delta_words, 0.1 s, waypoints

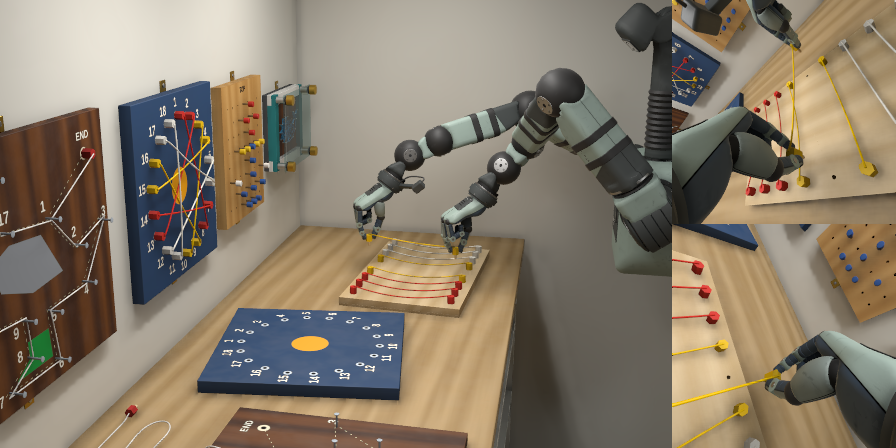R 70 573 1940, 0 100 0, -98 0 -20, 2, tips 12 29 104, 13 49 105, 5 38 53, -8 35 47. L 253 577 1845, 0 100 0, 99 0 13, 2, tips 12 -29 104, 13 -49 105, 5 -38 53, -8 -35 47. Base. Camera 1482, 0 27 96, 100 1 0

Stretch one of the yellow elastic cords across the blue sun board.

R left 14 up 5 away 49 cw 2 close 2t501513496i502487495m500500500r500499501 L left 58 up 5 near 8 cw 9 close 2t501486495i502512496m500500500r500500500
